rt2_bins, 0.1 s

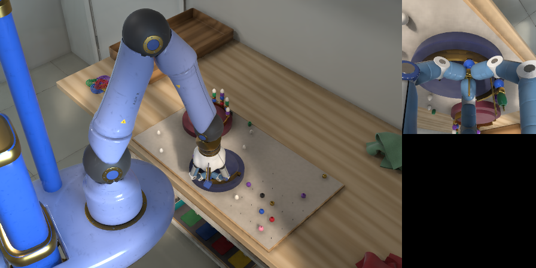R 351 13 63, 14 21 -97, -45 88 13, 8, tips 0 -13 132, 11 5 132, -10 5 131. Base. Camera -158 -833 1141, 36 64 -68, 86 -50 -1

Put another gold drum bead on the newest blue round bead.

0 128 128 128 128 128 128 255 128 127 128 129 129 129 128 128 128 128 128 128
